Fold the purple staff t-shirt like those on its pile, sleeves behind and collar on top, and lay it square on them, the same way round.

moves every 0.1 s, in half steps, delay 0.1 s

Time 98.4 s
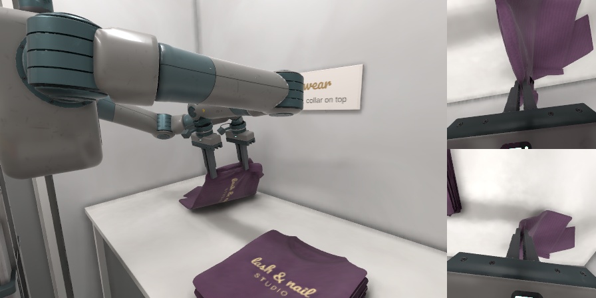C510 R489567466511598517434495575008e537493392 L523569499514597519433495574009e433519508

L494482491
R496488495
R497496497
hold
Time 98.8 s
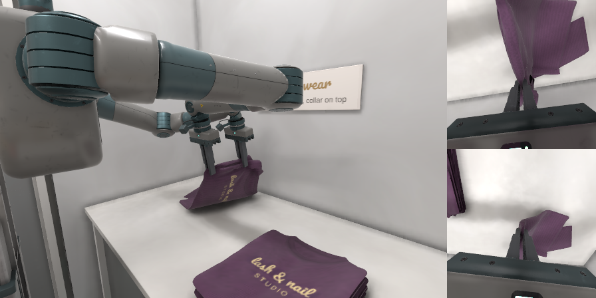C510 R488564465512598516434496575008e537490393 L522566498514597518433496574009e432518509

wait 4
L499496498
R499488498e500494500 L499488498e502492499
R499474498e500480500 L499474498e502478499
R499456498e500462500 L499456496e502462499
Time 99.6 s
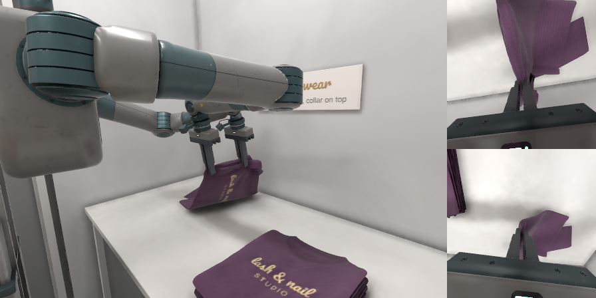C510 R488563465512598516434496575008e537490393 L522565498514597518433496574009e432517509

R497442497e500448500 L499440496e504448499
R497434497e500442500 L499434496e504442499
R497436497e500442500 L499436498e504442499
R499442496e500446500 L499442498e502444499
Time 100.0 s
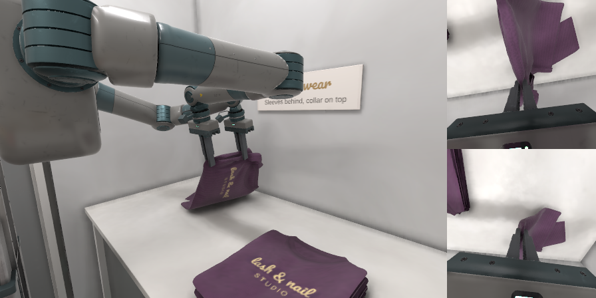C510 R488554465512598516434496575008e537482393 L522556498514597518433496574009e433510509

R499446498e500448500 L499446498e502448499
R499450498e500452500 L497448499e501450497
R497446499e500450500 L497446499e501448497
R497444497e500448500 L497444499e501446497
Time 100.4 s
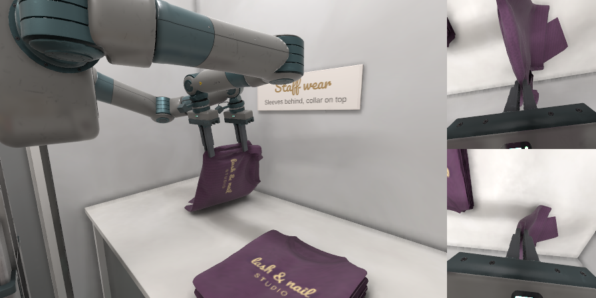C510 R488545465512598516434496575008e537473393 L522547498514597518433496574009e433501509

R497440497e500446500 L499442498e502444499
R499446496e500450500 L499446498e504448499
R499454498e500456500 L499452498e501454497
R499468498e499466498 L499466498e500462496
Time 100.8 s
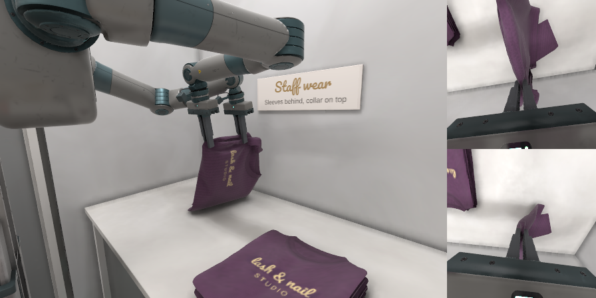C510 R488536465512598516434496575008e537464393 L522539498514597518433496574009e433492509

L499482498
hold
hold
hold
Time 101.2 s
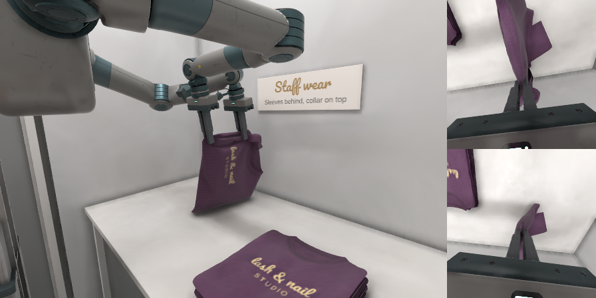C510 R488534465512598515434496575008e537460393 L522536498514597518433496574009e432488509

hold
hold
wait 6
R498492494 L498492494499502498500
R497488488 L498488490
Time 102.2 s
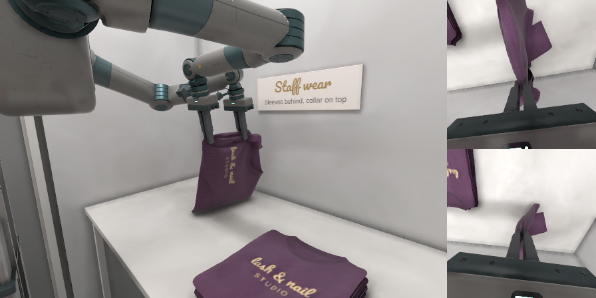C510 R488534465512598516434496575008e537460393 L522536498514597518433496574009e432488509

R497478482497500499500 L498478484499500496500
R495470476 L497472475499500496500
R495460470497500497500 L498462467496500495500
R495454465497500497500 L496456463496500495500
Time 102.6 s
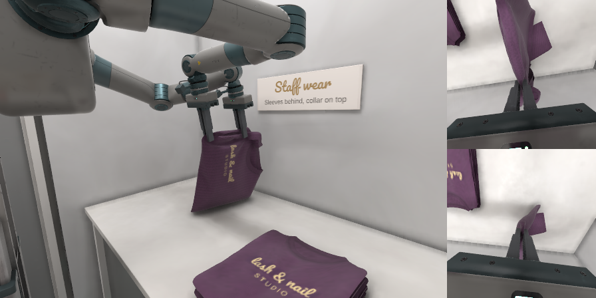C510 R488530463513598515434497575008e538458393 L522533495516597517433498575009e432487509

R495448461494500496500 L497448458496500495500
R496446457494500496500 L498446456495500493500e510472505
R494444457494500496500 L498444456495502493500e511458511
R495444455494500496500 L498444456495502493500e508446516
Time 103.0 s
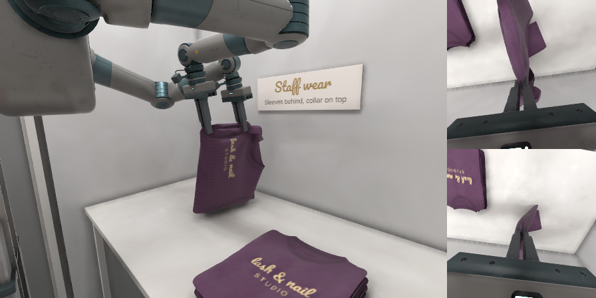C510 R487522457515598513434500575008e539453391 L522525489519597514433502575009e434485509

R494442457 L495446455493502494500e510446513
R496444457494500496500 L495446455493500494500e510452509
R494444457 L496446457493500494500e510448509
R495446459494500496500 L496448457e509448507
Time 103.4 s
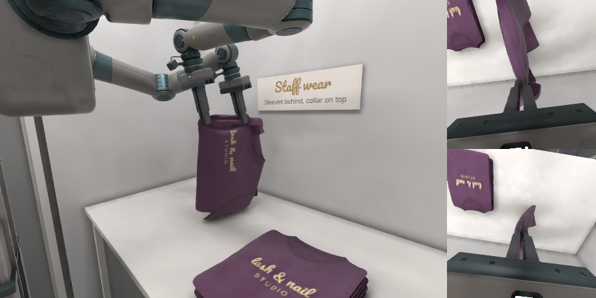C510 R487513450517598510434503575008e540446389 L521517482522597511434506575009e435477511

R494452464 L498454462496500495500e509456505
R495460470495500498500 L498460467496500495500
R497470475 L499470475
R497476482 L497476482497500497500
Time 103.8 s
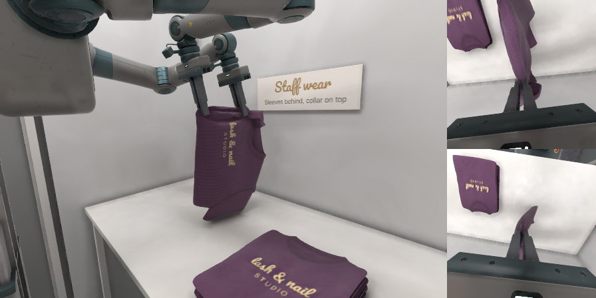C510 R486506444518598508434506574008e541440388 L521509476524597509434509574009e436469512

R497486488497500499500 L497486488
hold
hold
hold
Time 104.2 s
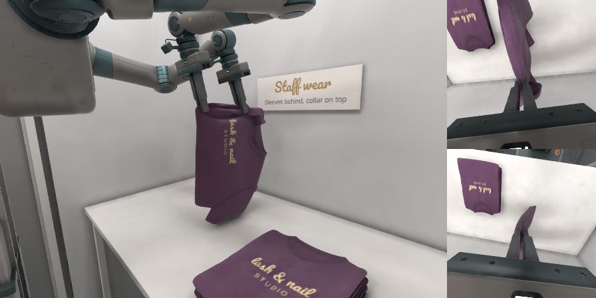C510 R486504443518598507434507574008e541438387 L521507474525596508434511574009e437468512

hold
hold
R497498497
hold
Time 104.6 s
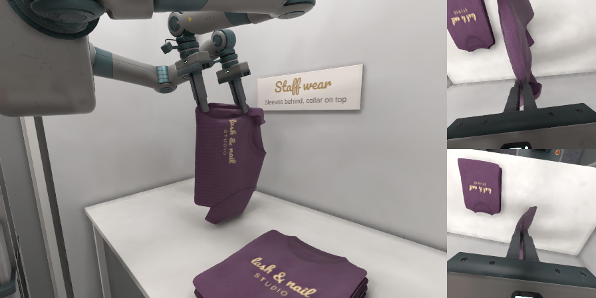C510 R486504443518598507434507574008e541438387 L521507474525596508434511574009e437468512

hold
R497498497
hold
hold
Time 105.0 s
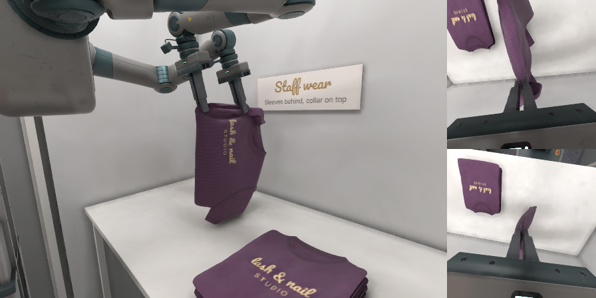C510 R486504443518598507434507574008e541438387 L521507474525596508434511574009e437468512

hold
hold
hold
hold
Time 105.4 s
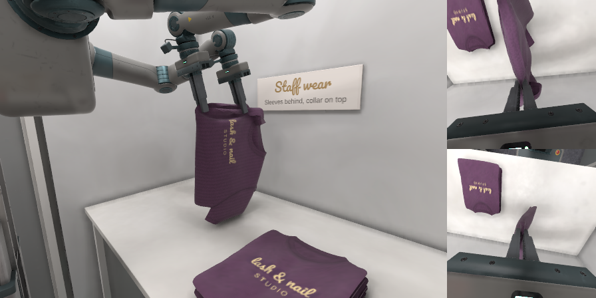C510 R486504443518598507434507574008e541438387 L521507474525596508434511574009e437468512

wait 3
R496496501 L499498503
R498496505 L497498508 B498499498
R495498510502498499500 L495498515 B496499496
R495498515 L493496520501498497500 B495498494
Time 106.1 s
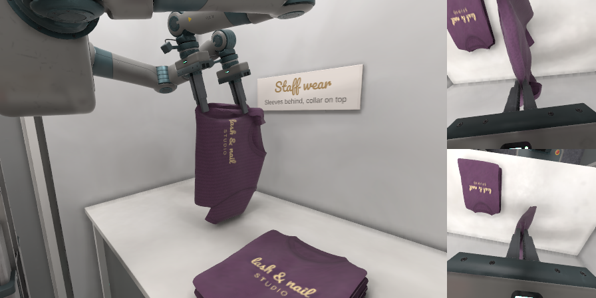C510 R486504443518598507434507575008e540438387 L521508474525597508434511575009e437468512

R494498522500496500500 L491496525501496497500 B494498492
R495498530500496500500 L492496535 B492497490
R497498536500494500500 L491498542500494500500 B491496489
R495498541500494500500 L489498549500494500500 B490496488
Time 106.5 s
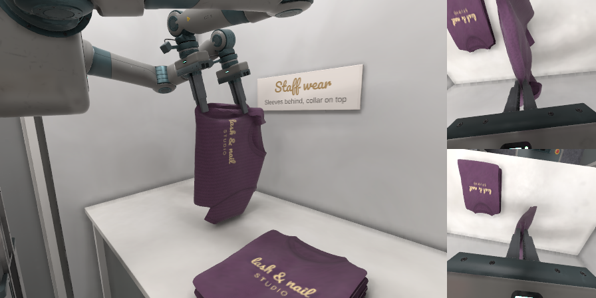C510 R486504442518598507434507575008e538438383 L521507473526596508435511575009e436469511

R496496545500494500500 L487498555500492500500 B489496486
R494498552500492500500 L487498561500492500500 B487495484
R494498556501492497500 L485496566499492498500 B486495483
R493498559502492499500 L484496569502492499500 B486495483
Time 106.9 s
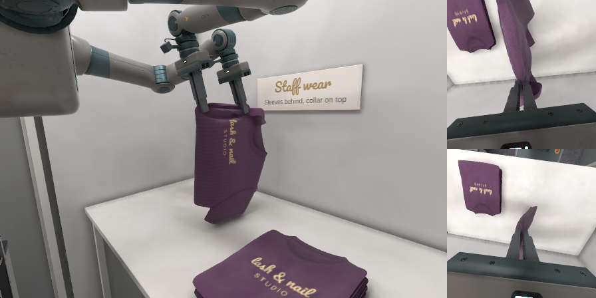C510 R486504441518598507434507575008e534438378 L522508473525597508435511575009e435468508

R492498561502490499500 L484496573502490499500 B486495482
R493498565500490500500 L483498578502490499500 B485494481
R496498566500490500500 L484498579500490500500 B484494481
R493498565500490500500 L484498579499490498500 B484494481
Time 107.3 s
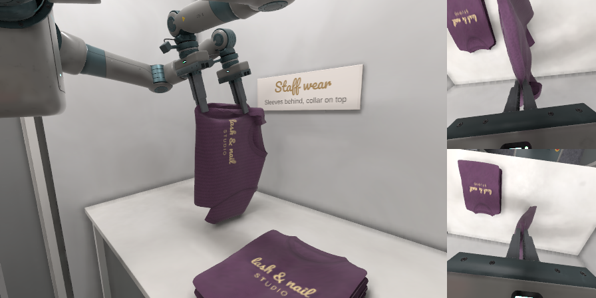C510 R486504441518598507434507575008e527439371 L522507472525596508435511575009e433468505

R493496565502490499500 L481496578501490497500e465494527 B484494481
R492498568501490497500 L482498580501490497500e465494527 B484494480
R494498567501490497500 L484498579502490499500e465490527 B484494480
R493498565500490500500 L485498577500490500500e470494522 B485494481
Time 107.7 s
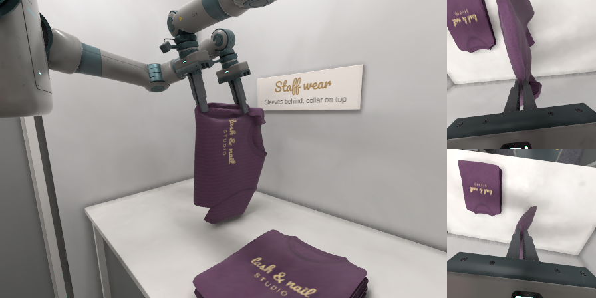C510 R486504441519598507435507575008e519439365 L521507472526596508435511575009e431468501

R494498562500490500500 L484496575500490500500 B485494482
R496498560500492500500 L485496572500492500500 B486495483
R496498555502492499500 L486498568502492499500 B487495484
R494498552502492499500 L486496563501492497500 B488495485
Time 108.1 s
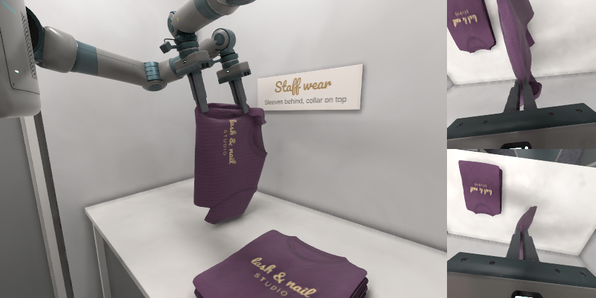C510 R486504441519598507434507575008e511439361 L521507473525597508435511575009e429467497

R495498547502492499500 L488498558501492497500 B488496486
R497498542500494500500 L490496551 B489496487
R496496538500494500500 L490496545500494500500 B491497489
R495496532500494500500 L491496538 B493497491
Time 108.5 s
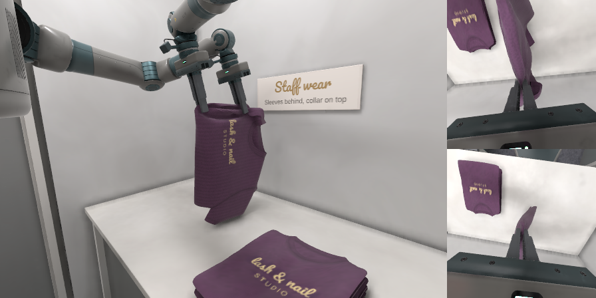C510 R486504442518598507434507575008e504439357 L521507473526596508435511575009e427466494

R498498527 L495498530500496500500 B494498492
R497498520 L494498524 B495498494
R498498512501498497500 L496498517501498497500 B497499496
R496496506
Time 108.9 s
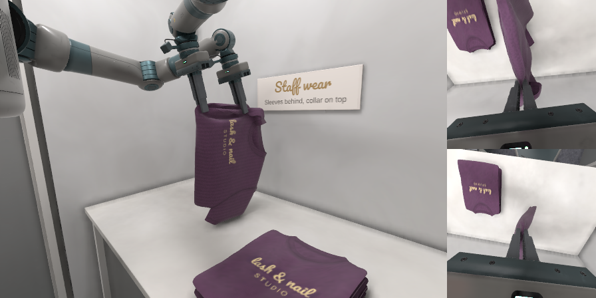C510 R486504442518598507434507575008e499439356 L521508474525596508435511575009e426466493

hold
R499498498500500500500
L499496498500500500500
hold
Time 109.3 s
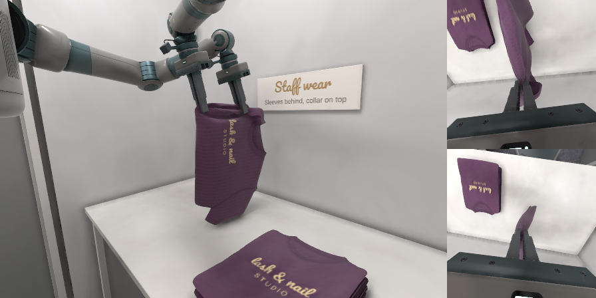C510 R486504443519598507434507575008e498439357 L521508475526596508435511575009e426466493

hold
hold
hold
hold
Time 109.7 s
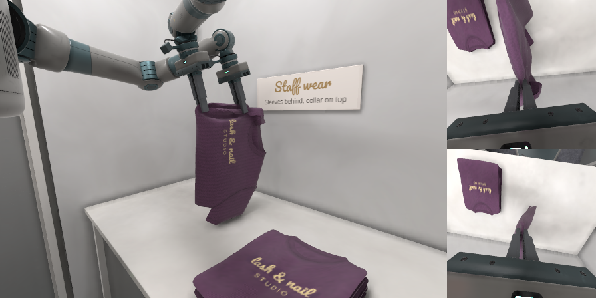C510 R486504443519598507434507575008e498439356 L521507474525596508435511575009e426466493

hold
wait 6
R498496490499500498500 L496496491499500498500
R496494484497500497500 L496494484
R494490474494500496500 L494490474496500495500
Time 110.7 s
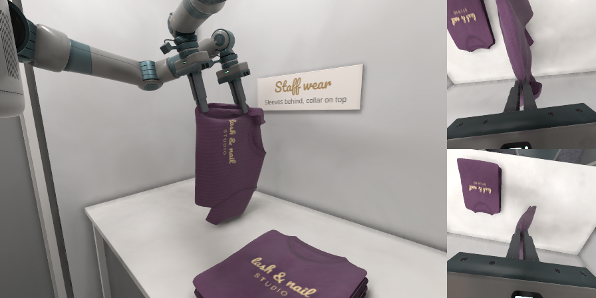C510 R486504443519598507434507575008e498439356 L521507474525596508434511575009e426466493

R493488466491500495500 L493486466493500494500
R491484456489502494500 L491484456491500493500
R490482448486502492500 L490482448488502492500
R487480440484502491500 L490480442486502491500
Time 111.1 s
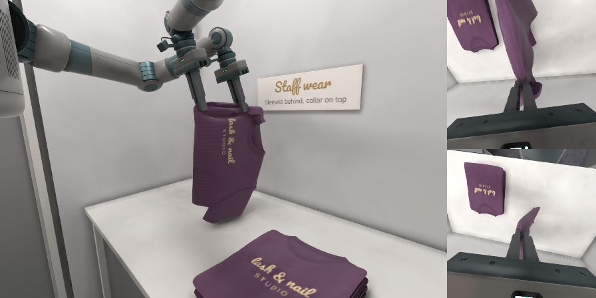C510 R485503438522598503434512574008e499437356 L520506470528596505435515574008e425467493

R488480436482502492500 L490478437486502491500
R488478436481502490500e496464495 L490478435486502491500
R490478435481502490500e493450494 L490478435486502491500
R488478436483502489500e491442493 L489478433486502491500
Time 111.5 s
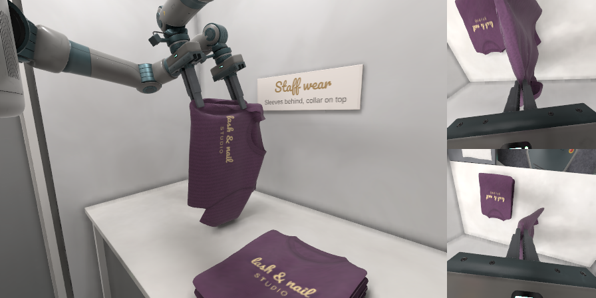C510 R484500429526596494436522574008e499433354 L519503461533595498436524573008e424469494

R488478436483502489500e489442494 L488478436486500491500
R487478434481502490500e486438492 L488478436486500491500
R487478434481502490500e485444495 L488478436486500491500
R488476436482502492500e483442494 L490476435485502489500
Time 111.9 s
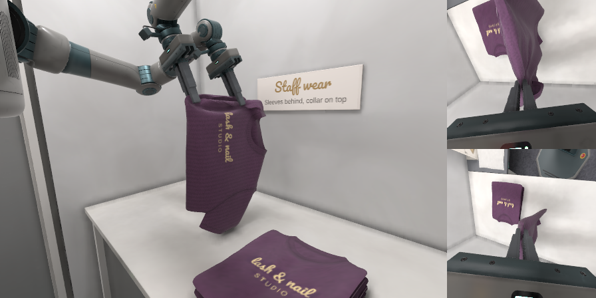C510 R482497419532594485438532572008e497423353 L517500451537592490438532571008e423471494

R488478436482502492500e479440495 L490476435486502491500
R488476436481502490500e479444495 L490478435486502491500
R488476436483502489500e475442497 L488476436486502491500
R487476434483502489500e473442498 L487478434486500491500
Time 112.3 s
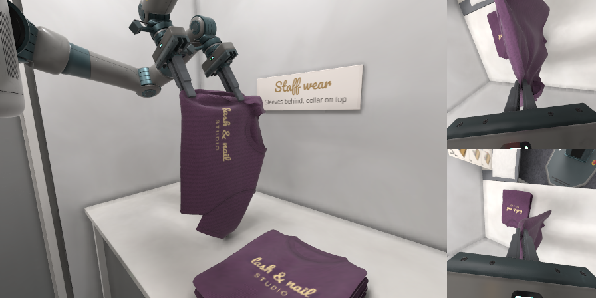C510 R480493409536590476441542568008e494412352 L516497441542589483440541569008e423473493

R488476436481502490500e477450496 L488478436486500491500
R486478437482502492500e478460500 L488476436486500491500
R487480440484502491500e478462498 L489478440487502490500
R490480446486502492500e474458499 L490480446487502490500
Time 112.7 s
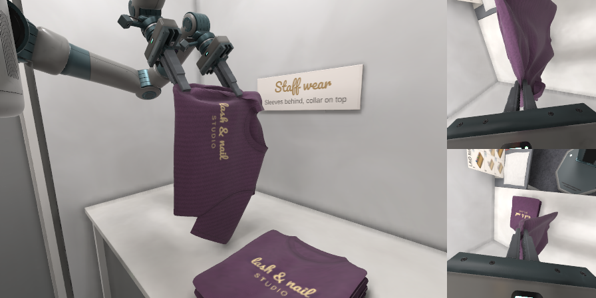C510 R478490399541585467444552564008e490404352 L514493431546585476443550565008e423475492

R491482454486502492500e475462501 L493484454490502491500
R492486464490502495500e481474501 L492486464491500495500
R494490472492502497500 L494488474494500496500
L498492484
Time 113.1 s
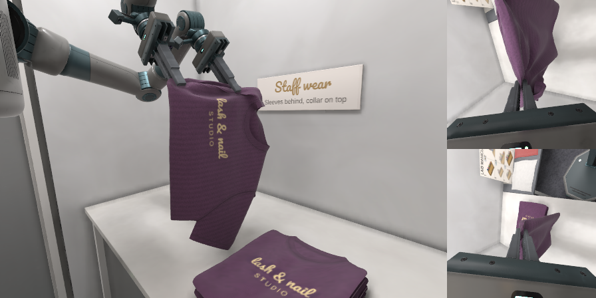C510 R477487392544581461446559561007e485397351 L512491423550582471445556563008e424477492

hold
L500498494
hold
hold
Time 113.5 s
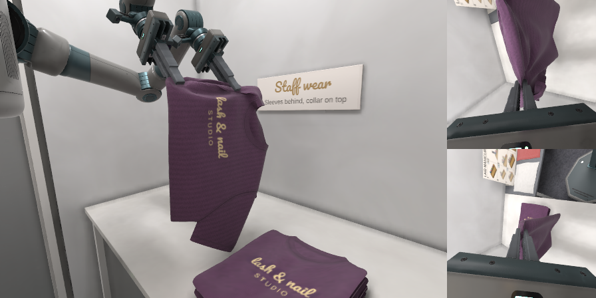C510 R477487390545580459447560560007e485396351 L512490421550581469446557562008e424478491

hold
hold
R498498494
L500496496
